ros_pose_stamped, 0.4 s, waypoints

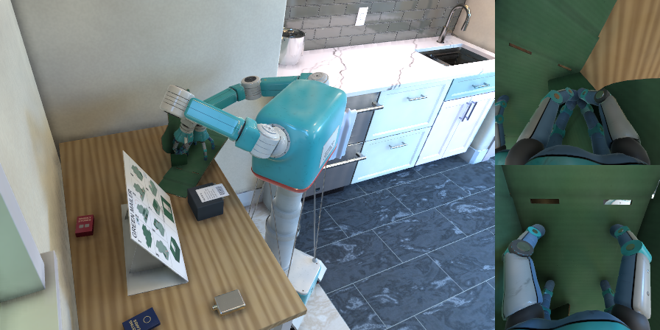R 461 52 814, 0 0 -100, -84 55 0, 119, tips 0 -66 123, 66 0 123, 0 66 123, -66 0 123. L 480 193 885, 28 15 -95, 5 98 18, 3, tips 0 8 123, 5 0 121, 0 -9 123, -6 0 124. Base. Camera -376 1232 1870, 35 -71 -62, -87 -49 7
right_pose: {position: {x: 0.4611, y: 0.0518, z: 0.8137}, orientation: {x: 0.477, y: -0.879, z: -0.001, w: 0.001}}
right_gripper: {position: 0.1185}
right_thumb: {thumb_x: 0.0000, thumb_y: -0.0660, thumb_z: 0.1230}
right_index: {index_x: 0.0659, index_y: 0.0000, index_z: 0.1231}
right_middle: {middle_x: 0.0000, middle_y: 0.0659, middle_z: 0.1232}
right_ring: {ring_x: -0.0663, ring_y: 0.0000, ring_z: 0.1229}
left_pose: {position: {x: 0.4804, y: 0.1929, z: 0.8850}, orientation: {x: 0.039, y: 0.986, z: 0.084, w: 0.139}}
left_gripper: {position: 0.0034}
left_thumb: {thumb_x: 0.0000, thumb_y: 0.0081, thumb_z: 0.1231}
left_index: {index_x: 0.0046, index_y: 0.0000, index_z: 0.1208}
left_middle: {middle_x: 0.0000, middle_y: -0.0087, middle_z: 0.1234}
left_ring: {ring_x: -0.0056, ring_y: 0.0000, ring_z: 0.1235}
base: {forward: 0.0000, left: 0.0000, turn_left: 0.000}

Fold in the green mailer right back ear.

right_pose: {position: {x: 0.4615, y: 0.0508, z: 0.8035}, orientation: {x: 0.475, y: -0.880, z: -0.001, w: 0.002}}
right_gripper: {position: 0.1164}
right_thumb: {thumb_x: 0.0000, thumb_y: -0.0650, thumb_z: 0.1239}
right_index: {index_x: 0.0643, index_y: 0.0000, index_z: 0.1240}
right_middle: {middle_x: 0.0000, middle_y: 0.0650, middle_z: 0.1238}
right_ring: {ring_x: -0.0623, ring_y: 0.0000, ring_z: 0.1249}
left_pose: {position: {x: 0.4827, y: 0.1930, z: 0.8684}, orientation: {x: -0.029, y: 0.987, z: 0.098, w: 0.124}}
left_gripper: {position: 0.0000}
left_thumb: {thumb_x: 0.0000, thumb_y: 0.0051, thumb_z: 0.1211}
left_index: {index_x: 0.0027, index_y: 0.0000, index_z: 0.1210}
left_middle: {middle_x: 0.0000, middle_y: -0.0024, middle_z: 0.1204}
left_ring: {ring_x: 0.0005, ring_y: 0.0000, ring_z: 0.1210}
base: {forward: 0.0000, left: -0.0001, turn_left: 0.000}
